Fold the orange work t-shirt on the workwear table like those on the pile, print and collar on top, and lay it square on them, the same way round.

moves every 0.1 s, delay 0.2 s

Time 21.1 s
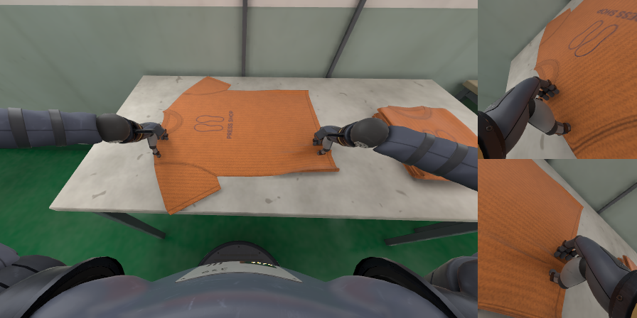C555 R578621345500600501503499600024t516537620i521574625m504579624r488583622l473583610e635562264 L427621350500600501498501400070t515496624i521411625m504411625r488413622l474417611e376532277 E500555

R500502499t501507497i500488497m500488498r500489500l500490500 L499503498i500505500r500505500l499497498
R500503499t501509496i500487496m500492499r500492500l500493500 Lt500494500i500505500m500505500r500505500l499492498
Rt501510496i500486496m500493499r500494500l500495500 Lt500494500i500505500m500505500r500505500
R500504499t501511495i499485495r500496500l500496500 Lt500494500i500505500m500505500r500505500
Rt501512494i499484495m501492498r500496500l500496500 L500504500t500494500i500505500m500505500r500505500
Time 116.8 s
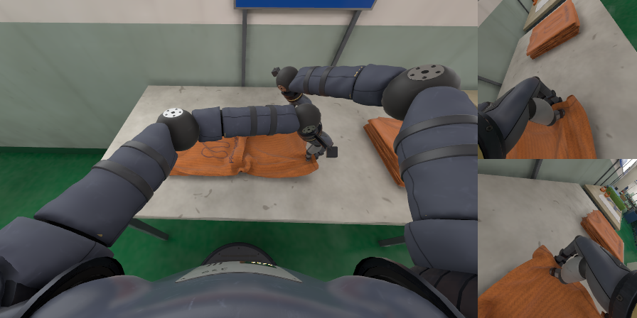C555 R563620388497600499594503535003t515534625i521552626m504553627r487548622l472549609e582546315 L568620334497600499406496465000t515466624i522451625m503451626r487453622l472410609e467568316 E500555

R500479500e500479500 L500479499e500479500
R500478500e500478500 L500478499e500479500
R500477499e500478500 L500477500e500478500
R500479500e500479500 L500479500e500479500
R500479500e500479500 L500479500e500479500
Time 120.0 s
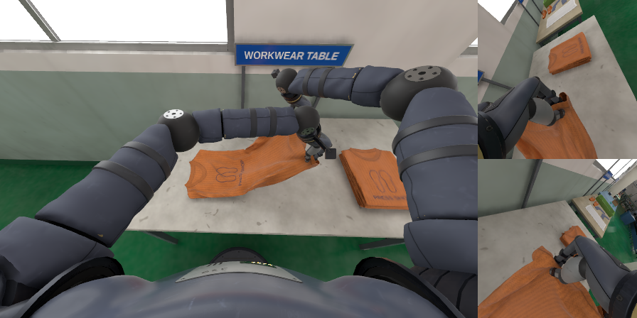C555 R563621388497600499594503535003t515534625i521551626m504553626r487548622l472549609e582545315 L568621334497600499406496465000t515466624i522451625m503451626r487453622l472410609e467568315 E500555

R497496500500499501500 L496495500
R494492500 L492490500
R492489499499499500500 L489488499
R490488499499498500500 L488488498
R490486500500498500500 L486487500
R490485499501498500500 L487486500
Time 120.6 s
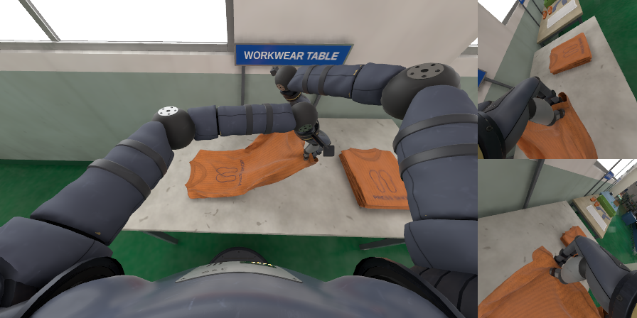C555 R561618388497600498593504536003t515534625i521551626m504553626r487548622l472549609e581544315 L565618334497600499406497465000t515466624i522451625m503451626r487453622l472410609e464566316 E500555

R490485499 L487485499
R490485499500498500500 L486484498500500500500
R489483499500498499500 L485483499
R488482498500498499500 L484483499
R488482498500498500500 L484482499501500499500e484487503
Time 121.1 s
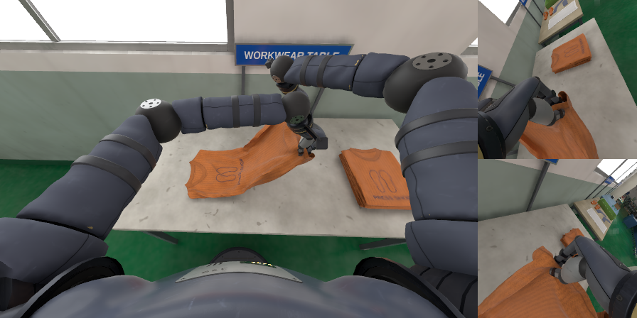C555 R555611388497600499592504539003t515534625i521551626m504553626r487548622l472549609e580540315 L558611334497600499406497465000t515466624i522451625m503451626r487453622l472410609e456563318 E500555

R489481498500497500500 L483481499e481489502
R489480497500497499500 L483480499e482491501
R489479497501498499500 L484480498e484489501
R488479498501498499500 L484480498500500499500
R488479498500497499500 L483478498
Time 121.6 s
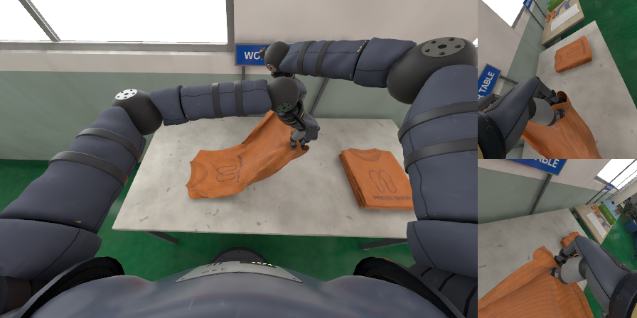C555 R549602387498600499590502543003t515534625i521552626m504553626r487548622l472549609e577535315 L549601333498600500406498465000t515466624i522451625m503451626r487453622l472410609e447558319 E500555

R489477498500497499500 L483477499
R490477496500497499500 L483478498500500499500
R490476496501497499500 L483477498
R489476496501497499500 L483476498500500499500
R489476496501497498500 L483475497501501498500
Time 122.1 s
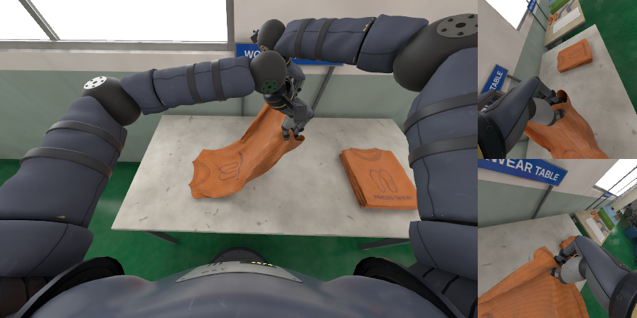C555 R543588385500600499588500548003t515534625i521552626m504553626r487548622l472549609e575528314 L540588332500600500406500465000t515466624i522451625m503451626r487453622l472410609e438551319 E500555

R489476496501497498500 L482475497501501498500
R489475496501497498500 L482475497501501498500
R490474495502497498500 L482475497501501498500e481487495
R491474495502497497500 L483474497501501497500e483488495
R491474494502497497500 L484474496501501497500
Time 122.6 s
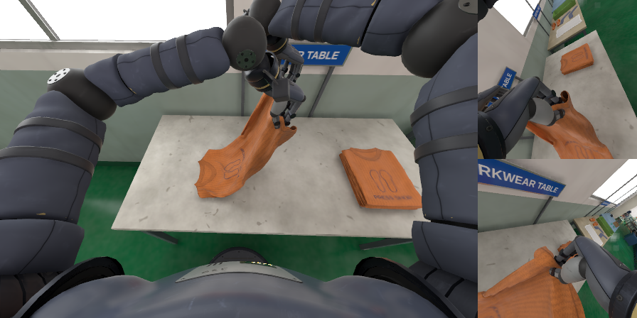C555 R537575384503600501585497553003t516534625i521552626m504553626r487548622l472549609e571521312 L530575331504600502406504466000t515466624i522451625m503451626r487453622l472410609e428547318 E500555

R492474493502497497500 L484475496501501497500
R493474493502497497500 L485474496501501497500
R495475494502497497500 L486474496501501497500
R496475493502498498500 L488475496501501497500
R497474493502498498500 L489475496500501497500
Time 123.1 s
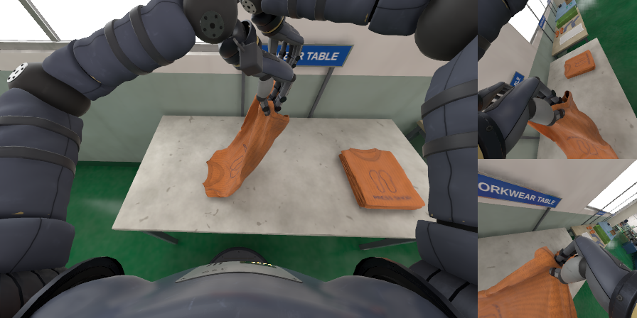C555 R533562381508599506582490557003t516534625i521552626m504553626r487548622l472549609e569514309 L522562330510599504406510468000t515466624i522451625m503451627r487453622l472410609e419543315 E500555

R498474492502498497500 L489475496500501497500
R499475492502499497500 L489475496501500497500
R499475491502499497500 L490474495501500497500
R499475490502499497500 L490475494501501497500e492488494
R500475490502499498500 L491476494501501497500e491490494
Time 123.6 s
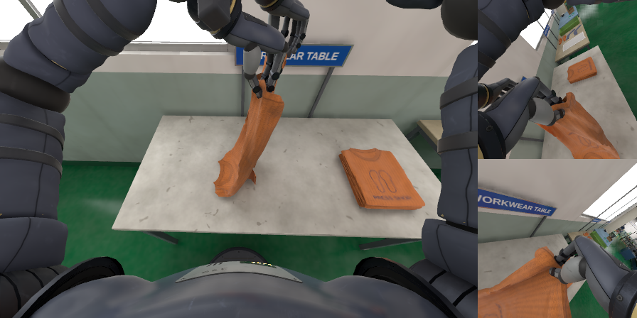C555 R532549377513599510579484559003t516534625i521552626m504553626r487548622l472549609e568507305 L515549328516599505406516469000t515466624i522451625m503451627r487453622l472410609e413540312 E500555

R501476490502499498500 L492476494501501497500
R501477490502499497500 L492477495501501497500
R502479490502499497500 L493479495501501497500
R503480490 L494481495501501497500
R504482491501500498500 L495481495501501497500
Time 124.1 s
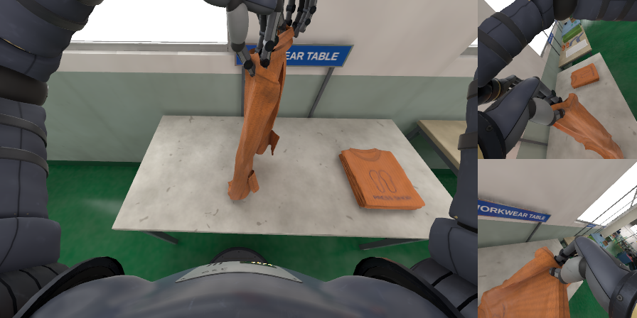C555 R532536372518597514577478560002t516534625i521551626m504552626r487548622l472549609e568501301 L511535325521597507407523471000t515465624i522451625m503451627r487453622l472410609e409535310 E500555

R505483491502500498500 L497483495500502498500
R508484490502501498500e503486487 L500484495500502498500
R511486490501501498500e503483483 L503486495501502498500
R513487490501502498500e505487485 L505487495501503498500
R514487490e506489486 L505488495500503498500
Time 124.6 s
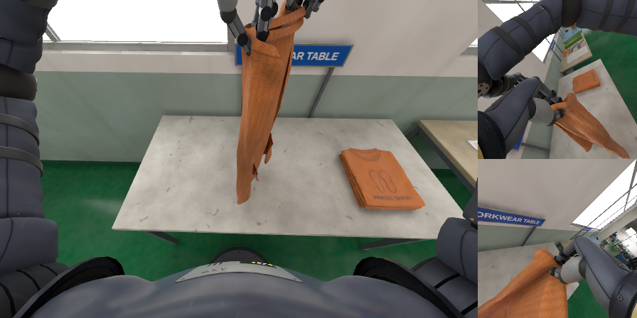C555 R534526367521596517576473559002t516535625i521551626m504552626r487548622l472549609e570495295 L509526323526596507407527474000t515465624i522451625m503451627r487453622l472410609e409532309 E500555

R513489492501501499500e505488485 L506489496500503499500
R511491493501501499500e505490488 L505491497501502499500
R507494495501501499500 L503495498
hold
hold
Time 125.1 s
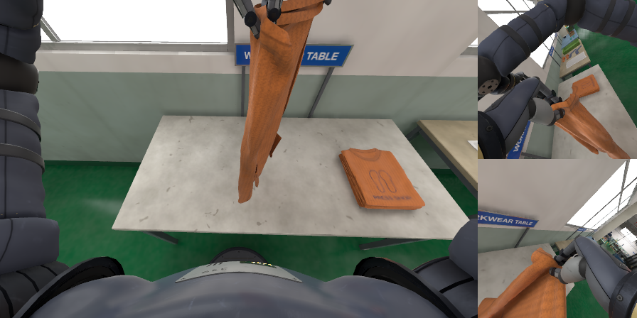C555 R541520362524595518576470557002t516535625i521551626m504552626r487548622l472549609e572489288 L511520320530595507407530479000t515465624i522451625m503451627r487453622l472410609e412530309 E500555

hold
hold
L500499499
hold
hold
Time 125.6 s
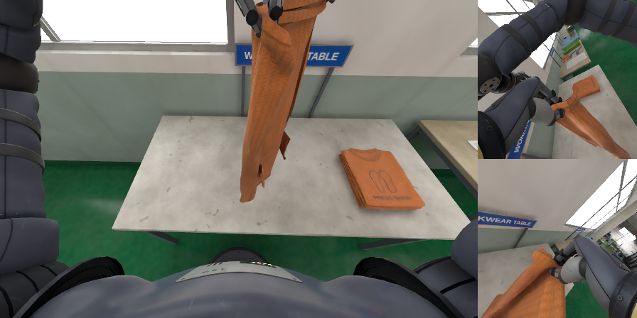C555 R542519362525595518577469557002t516535625i521551626m504552626r487548622l472549609e573489287 L512520320530595507407531479000t515465624i522451625m503451627r487453622l472410609e412530309 E500555

hold
hold
hold
hold
hold
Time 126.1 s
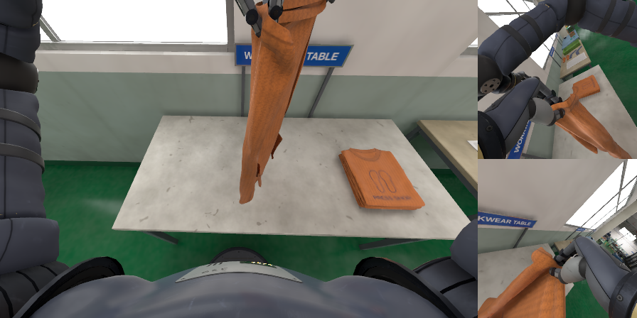C555 R542519362525595518577469557002t516535625i521551626m504552626r487548622l472549609e573489287 L512519320530595507407531479000t515465624i522451625m503451627r487452622l472410609e412530309 E500555

hold
hold
hold
L500500500
hold
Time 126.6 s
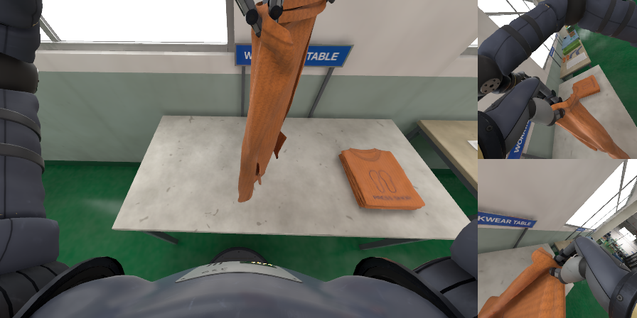C555 R542519362525595518577469557002t516535625i521551626m504552626r487548622l472549609e573489287 L512519320530595507407531479000t515465624i522451625m503451627r487453622l472410609e412530309 E500555

hold
hold
hold
hold
hold
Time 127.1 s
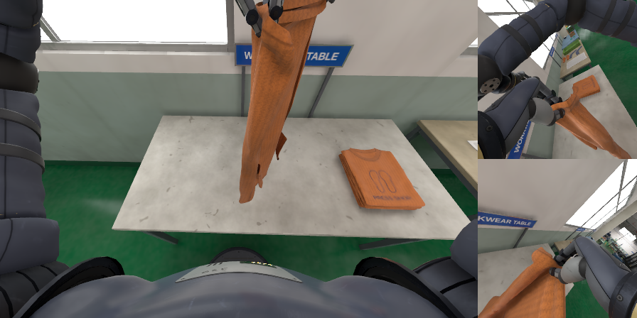C555 R542519362525595518577469557002t516535625i521551626m504552626r487548622l472549609e573489287 L512519320530595507407531479000t515465624i522451625m503451627r487453622l472410609e412530309 E500555

hold
hold
hold
hold
hold
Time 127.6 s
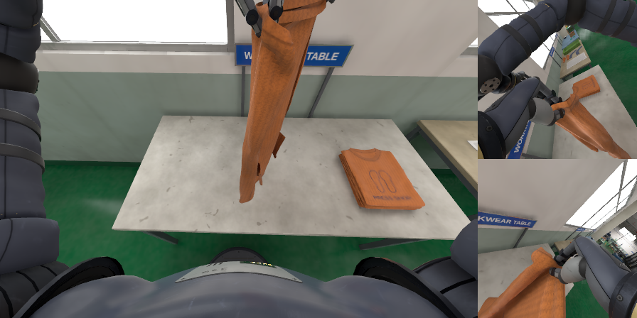C555 R542519362525595518577469557002t516535625i521551626m504552626r487548622l472549609e573489287 L512519320530595507407531479000t515465624i522451625m503451627r487453622l472410609e412530309 E500555

hold
hold
hold
hold
hold
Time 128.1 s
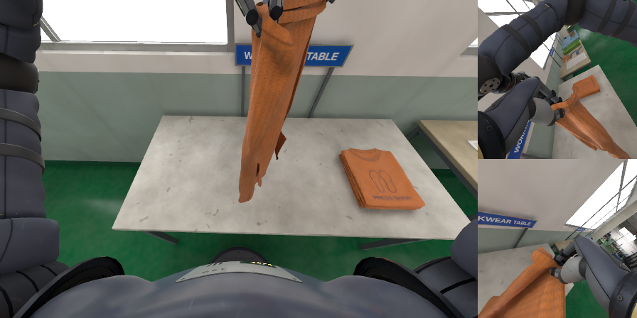C555 R542519362525595518577469557002t516535625i521551626m504552626r487548622l472549609e573489287 L512519320530595507407531479000t515465624i522451625m503451627r487453622l472410609e412530309 E500555

hold
hold
hold
hold
hold
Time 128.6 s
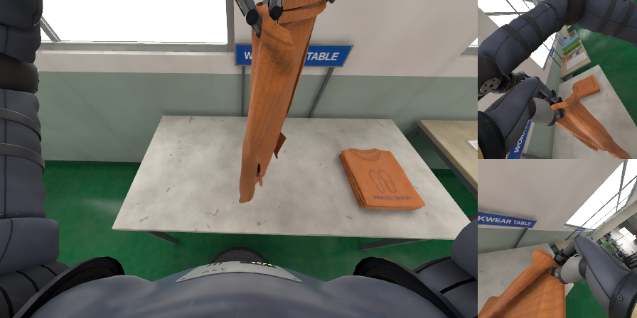C555 R542519362525595518577469557002t516535625i521551626m504552626r487548622l472549609e573489287 L512519320530595507407531479000t515465624i522451625m503451627r487453622l472410609e412530309 E500555

R503500497500501500500 L502499498499501500500
R506500495e502496493 L504499497499502500500
R509500494500501500500e503493490 L506500496500502500500
R510499493500502501500e504494490 L507500494500502501500
R510499492 L508499493500502501500
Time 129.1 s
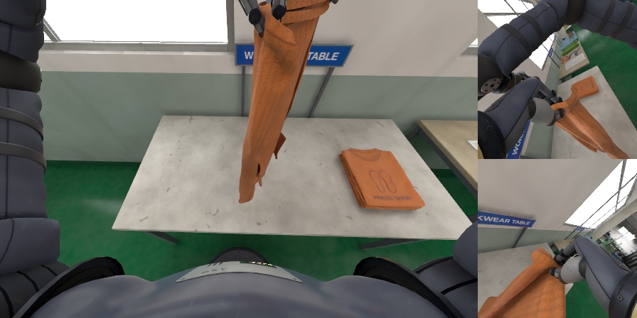C555 R544519361525595518577469556002t516535625i521551626m504552626r487548622l472549609e573488286 L513519319530595506407531481000t515465624i522451625m503451627r487453622l472410609e413530310 E500555

R511500492499502500500 L509500494500502501500
R512500492499502500500 L509500495500502500500
R512500492499502501500 L509500494500502500500
R513500491500502501500 L510500493500502501500
R514500490500502500500 L510500493500502501500
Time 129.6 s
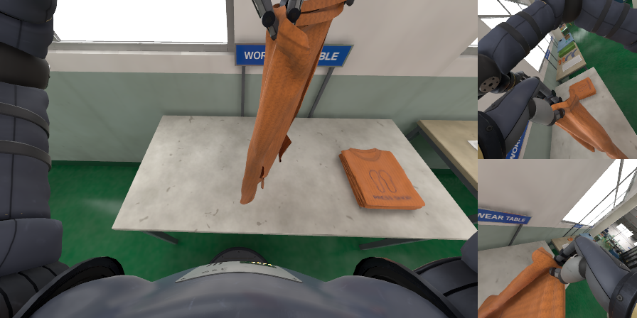C555 R549519357524596516579471553002t516535625i521551626m504552626r487548622l472549609e577486282 L517519316529596505406530484000t515465624i522451625m503451627r487453622l472410609e416529311 E500555

R514500489500502500500 L511500493500502501500
R514500489499502501500 L511500492
R515500490499502501500 L511500493500502500500
R514500491500502500500 L511501493500502500500
R514501491500502500500 L511501493499502501500
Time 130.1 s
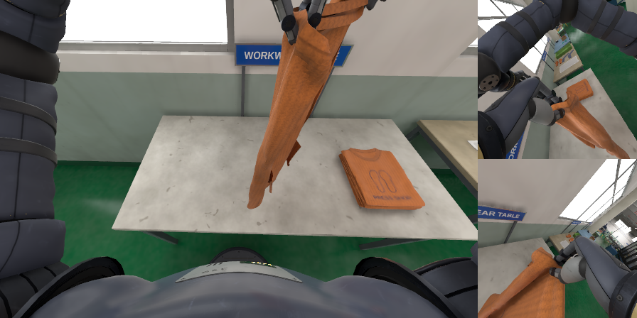C555 R557520351524596515582472550002t516535625i521551626m504552626r487548622l472549609e584486278 L523520313528596504405528488000t515465624i522451625m503451627r487453622l472410609e421527312 E500555

R514500490499502501500 L511500492
R514500490499502501500 L512500492500501500500e508494500
R514501490500502500500 L512501492501502500500e508494500
R514501490500502500500 L511501492
R513501491500502500500 L510501494500501500500
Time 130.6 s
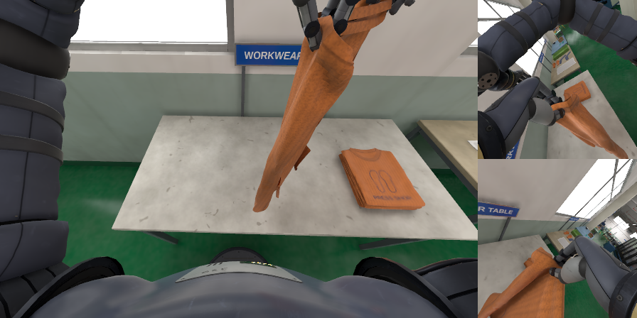C555 R565520346523596513584473547002t516535625i521551626m504552626r487548622l472549609e591487274 L529520309527596502404527491000t515465624i522451625m503451627r487453622l472410609e427525313 E500555

R512501492500502500500 L510501494499501501500
R512501492 L510501494500501501500
R512501492499501500500 L510501494500501500500
R511501493499502501500 L509501494500501500500
R509501493e506500492 L508501495500501500500
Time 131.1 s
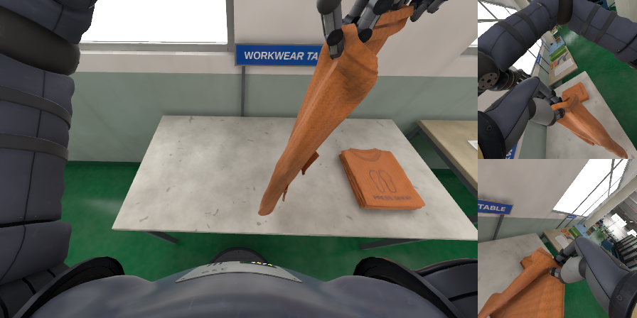C555 R572521341523596512585473545002t515535625i521551626m504552626r487548622l472549609e598488270 L535521305526597502404526493000t515465624i522451625m503451627r487453622l472410609e432523313 E500555

R508501494500501500500 L507501495
R507501495 L506501495
R507501496500501500500 L505501496
R504500497
L501500500500501500500
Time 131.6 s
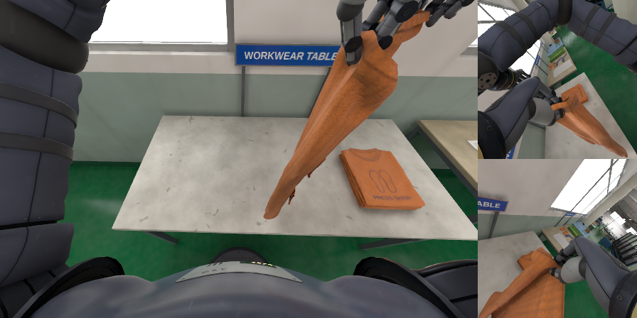C555 R577522338523597511586474543002t515535625i521551626m504552626r487548622l472549609e602489267 L539522303526597501404526494000t515465624i522451625m503451627r487453622l472410609e436522314 E500555

hold
hold
hold
hold
hold
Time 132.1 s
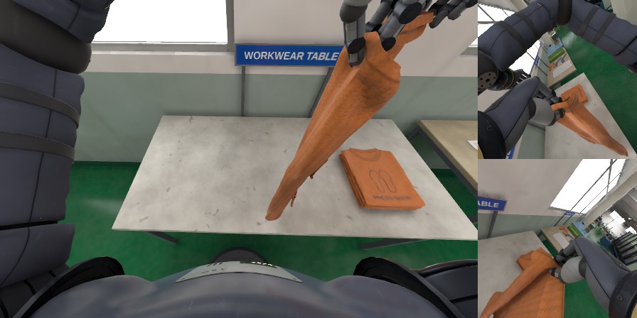C555 R577522338523597511587474543002t515535625i521551626m504552626r487548622l472549609e602489266 L540522303526597501404526495000t515465624i522451625m503451627r487453622l472410609e436522314 E500555

L500499499
R500499499
hold
L499500499
hold
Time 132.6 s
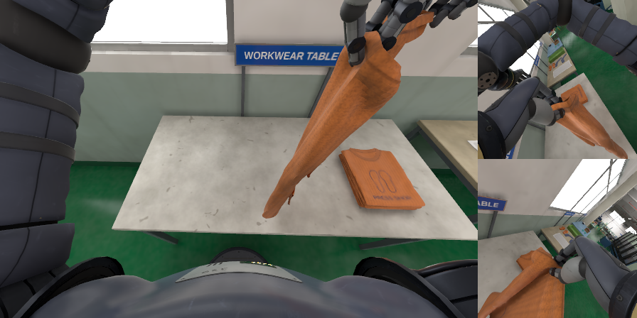C555 R577522338523597511587474543002t515535625i521551626m504552626r487548622l472549609e602489266 L540522303526597501404526495000t515465624i522451625m503451627r487453622l472410609e436522314 E500555

hold
hold
hold
hold
hold
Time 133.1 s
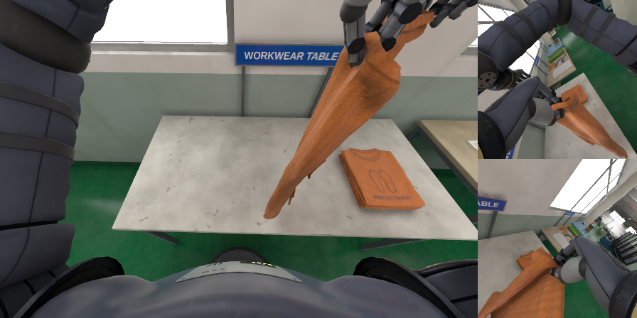C555 R577522338523597511587474543002t515535625i521551626m504552626r487548622l472549609e602489266 L540522302526597501404526495000t515465624i522451625m503451627r487452622l472410609e436522314 E500555

hold
hold
hold
hold
hold
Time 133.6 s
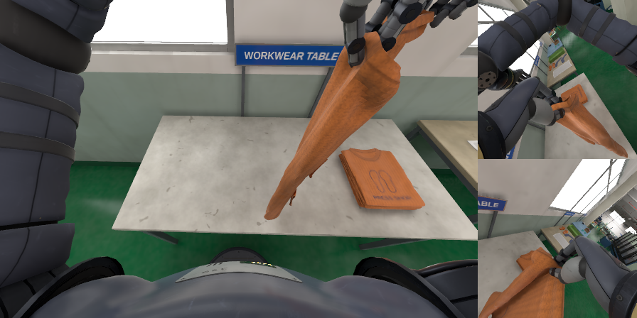C555 R577522338523597511587474543002t515535625i521551626m504552626r487548622l472549609e602489266 L540522302526597501404526495000t515465624i522451625m503451627r487452622l472410609e436522314 E500555

hold
hold
hold
hold
hold
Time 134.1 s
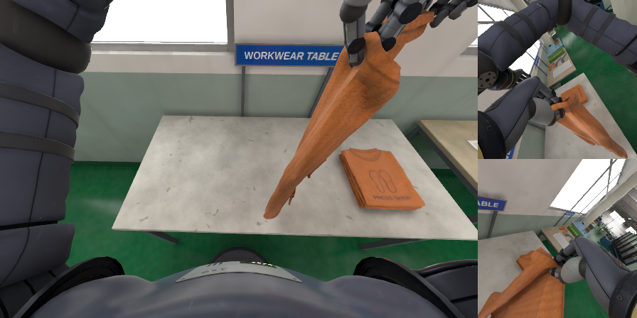C555 R577522338523597511587474543002t515535625i521551626m504552626r487548622l472549609e602489266 L540522302526597501404526495000t515465624i522451625m503451627r487452622l472410609e436522314 E500555

hold
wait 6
R504493497 L503493496500499500500
R506488494 L506488492
R504490494 L505491493
R500496499 L500497499501500501500
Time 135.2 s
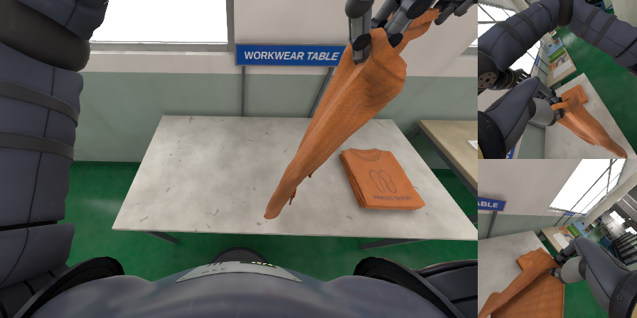C555 R578520337523597511587474543002t515535625i521551626m504552626r487548622l472549609e603489265 L541520301526597501404526494000t515465624i522451625m503451627r487452622l472410609e437521313 E500555

R493503507 L492503508
R486508515500499499500 L485508515
R483511518 L483511518
R484512516500499500500 L484511516
R487513513500498501500 L486512513500499501500
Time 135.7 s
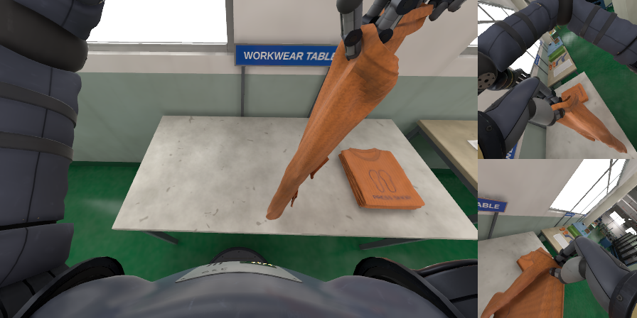C555 R575521340523597511586474543002t515535625i521551626m504552626r487548622l472549609e601489267 L538521304525597502403525494000t515465624i522451625m503451627r487452622l472410609e435522314 E500555

R489514512500497502500 L488514512500498501500
R488515512500497502500 L489516512500498502500e485509500
R487516514499497502500 L487517514500498502500
R485517516499496502500 L485517515500498502500
R485518516499496501500 L484518516500498502500
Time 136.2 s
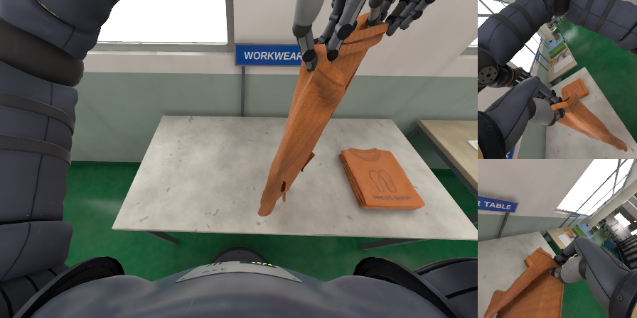C555 R568529348521597511585476547002t515534625i521551626m504552626r487548622l472549609e596490275 L530529312523597502403523492000t515465624i522451625m503451627r487452622l472410609e428528315 E500555

R485519515500497501500 L485519515500498502500
R486519514500497502500 L486519514500499502500
R487520514499496502500 L487519514500499502500
R486521515499496502500e490505513 L486521515500498502500
R486521515499497502500 L485522515500498502500
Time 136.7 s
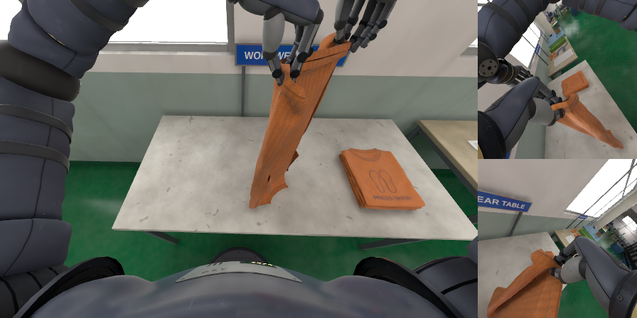C555 R560539356517598511582479553002t516534625i521551626m504552626r487548622l472549609e592493283 L523539321520598503403520489000t515465624i522451625m503451627r487452622l472410609e421535314 E500555

R485522515499497502500 L485522515499499502500
R485522516499497502500 L485522515499498502500
R486522516499496501500 L485523516500498503500
R486523515499496501500 L486523515500498503500
R486523514499497502500 L486523515500498502500e487510495
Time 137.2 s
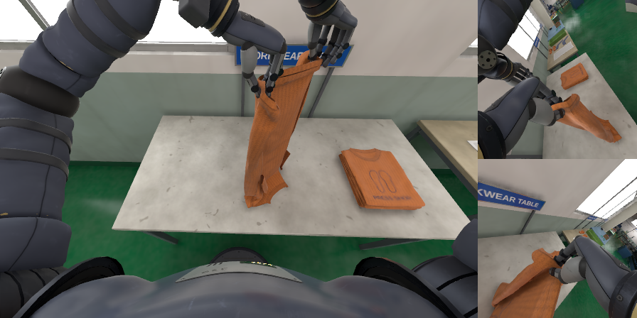C555 R552551365513599510580484558002t516534625i521551626m504552626r487548622l472549609e586497291 L515551329516599502402517485000t515465624i522451625m503451627r487452622l472410609e415544313 E500555

R486523515499497502500 L485523515500498502500
R485523516499496502500 L485523515500498502500
R485523516499496502500 L485523515500498502500
R486522515499497502500 L485522516500498502500
R486522515500496502500 L486522515500498502500
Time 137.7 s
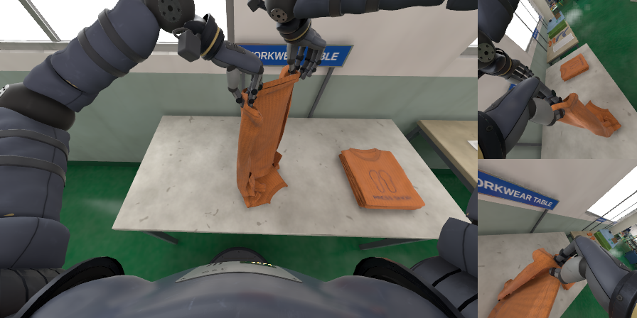C555 R544564373510599508576487564002t516534625i521551626m504552626r487548622l472549609e580503300 L507564338512599503402513482000t515465624i522451625m503451627r487452622l472410609e408550311 E500555

R486522515500496501500 L486522515499498502500
R486522515499497501500 L486522515499498502500
R486522515499497502500 L486522514500498502500
R486522514499496502500e491521513 L486522514500498502500
R487521514499496501500e495527514 L486521514500498502500
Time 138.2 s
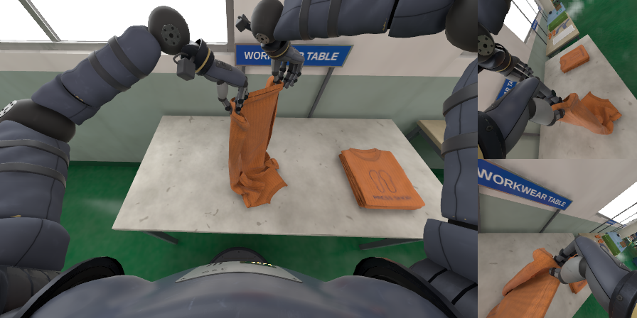C555 R536577382507600506572491569002t516534625i521551626m504551626r487548622l472549609e573512307 L499577346509600502403509479000t515465624i522451625m503451627r487452622l472410609e404557309 E500555

R488521514499497501500e494529514 L487520514500498502500
R489520514499497501500e491524511 L488520513500498502500
R488520513499497501500 L488520513500498502500
R488519512499497502500 L487519512500498502500
R488518512500497502500 L487518512499498502500
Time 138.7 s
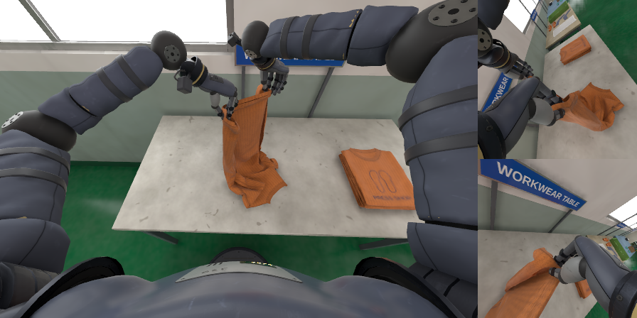C555 R529588389504600504568494573002t517534625i521551626m504551626r487548622l472549609e569525314 L491589354505600502403505475000t515465624i522451625m503451627r487452622l472410609e402561307 E500555

R489517512500497501500 L489518512499498501500
R490517511499497501500 L490517511500498501500
R491517511499497501500 L490516510500498502500e498503498
R491515510500497501500 L490515510500498502500e499502499
R491514509500498500500 L491514509500498501500e499503499
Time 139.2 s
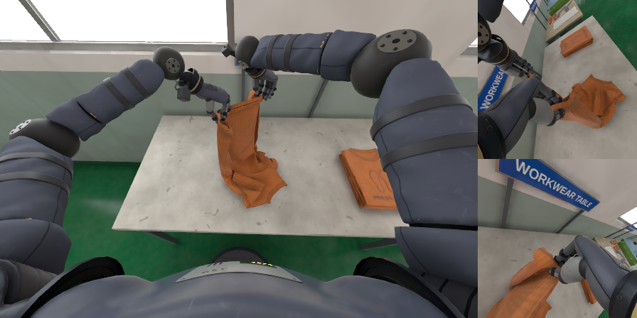C555 R523598396502600502564498577002t517534625i521551626m504551626r487548622l472549609e561533317 L485598360503600501404503472000t515465624i522451625m503451627r487451622l472410609e401566306 E500555

R491514509499498501500 L491514508500498501500
R492512509499498501500 L492513508500498501500
R493511508500498501500 L493512508
R494510506500498500500 L494510506500499501500
R498506504 L497505503
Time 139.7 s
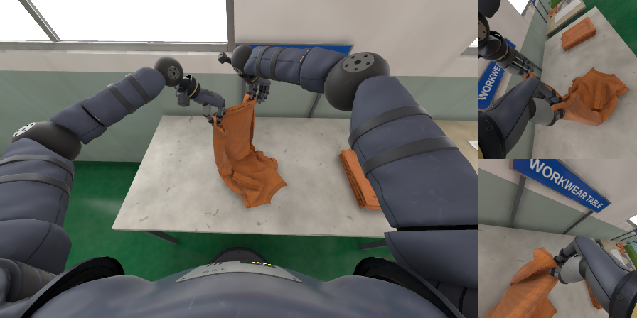C555 R518606401500600500561500579002t517534625i521551626m504551625r487548622l472549609e554541319 L481606366500600500405501469000t515465624i522451625m503451627r487451623l472410609e401567305 E500555

L499501501
hold
hold
hold
hold
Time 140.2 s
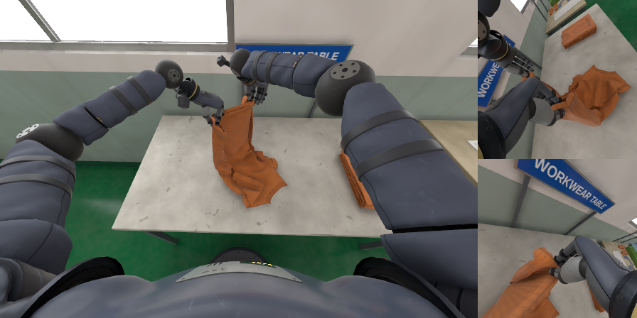C555 R517608403500600500560500580002t517534625i521551626m504551625r487548622l472549609e550544319 L479608367500600500405500469000t515465624i522451625m503451627r487451623l472410609e401568305 E500555

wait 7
L500500499
hold
hold
hold
hold
hold
hold
Rt500514495i500494498m500501499r500505501l499505501
Rt499497499i501514502m499515501r499519501l498517502
Rt498482499i500526500m499528501r499528500l500529500
